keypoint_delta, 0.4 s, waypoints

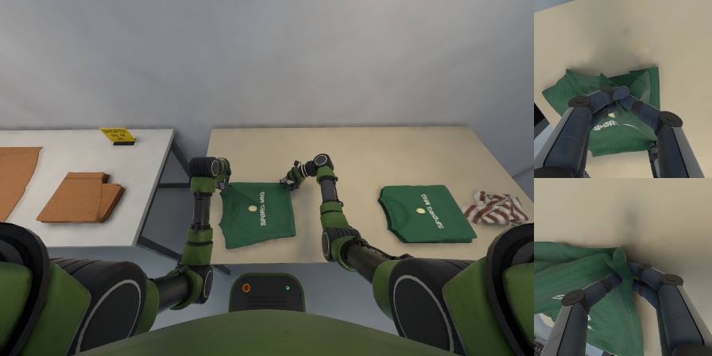R 99 829 473, -34 94 0, 94 34 2, 0, tips 0 -8 142, 12 9 145, -12 9 145. L -182 717 421, 0 100 0, 29 0 96, 0, tips 0 4 141, 12 -1 142, -12 -8 144. Base. Head 0 57. Camera 1661, 0 84 54, 100 0 0

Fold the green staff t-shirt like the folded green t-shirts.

R500500500t500522487i500482491m500482491 L503494496502499499501499499t500480488i500512494m500519491 B500500500 E499500
